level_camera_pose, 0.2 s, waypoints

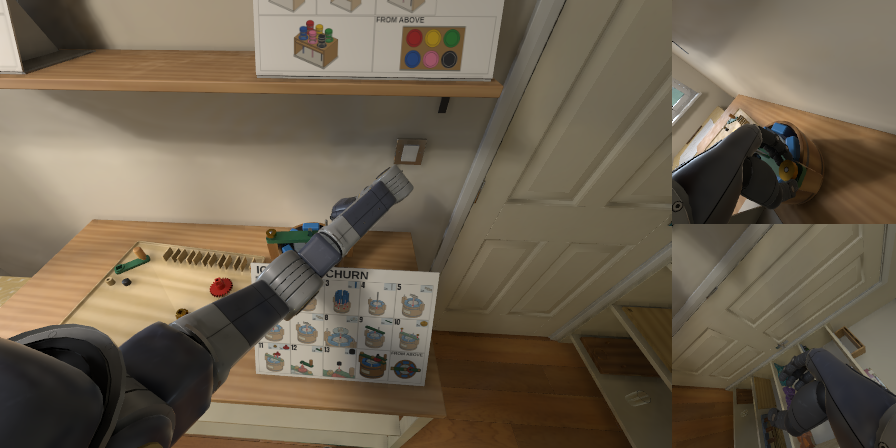R 471 320 114, 39 91 16, 52 -36 77, 41, tips 15 19 125, 21 75 126, 4 74 125, -12 74 122, -27 77 110. L 35 548 550, 0 100 0, 84 1 -54, 25, tips 14 -25 124, 24 -65 126, 6 -66 125, -10 -40 66, -21 -39 60. Base. Camera 1597, 0 69 72, 100 0 0
R618580279539591516552464577041t500500500i500500500m500500500r500500500l500500500 L509637388500600500584501446025t500500500i500500500m500500500r500500500l500500500 B500500500

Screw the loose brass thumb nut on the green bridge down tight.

R617580279539591516552464577040t500499500m499501500 L509637387499600499541499409008t501491498i499505498m500504498r500500498l500499498
